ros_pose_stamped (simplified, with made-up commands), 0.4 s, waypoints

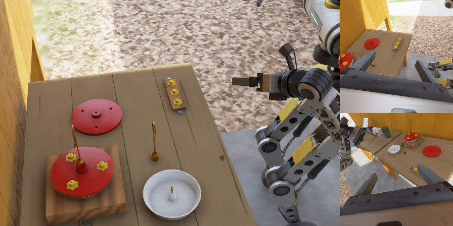R 341 -82 357, 42 78 -47, 87 -49 -4, 110. L 362 286 306, 48 -71 -52, -87 -36 -32, 110. Base. Camera 627 1156 1022, -3 -72 -69, -100 4 0
right_pose: {position: {x: 0.3406, y: -0.0823, z: 0.3570}, orientation: {x: -0.745, y: -0.422, z: -0.437, w: 0.276}}
right_gripper: {position: 0.1100}
left_pose: {position: {x: 0.3622, y: 0.2857, z: 0.3057}, orientation: {x: 0.677, y: -0.547, z: 0.471, w: 0.141}}
left_gripper: {position: 0.1100}
base: {forward: 0.0000, left: 0.0000, turn_left: 0.000}

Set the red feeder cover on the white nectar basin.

right_pose: {position: {x: 0.3405, y: -0.0833, z: 0.3570}, orientation: {x: -0.745, y: -0.422, z: -0.437, w: 0.276}}
left_pose: {position: {x: 0.3619, y: 0.2854, z: 0.3061}, orientation: {x: 0.677, y: -0.547, z: 0.471, w: 0.140}}
base: {forward: 0.0433, left: -0.0050, turn_left: -0.205}
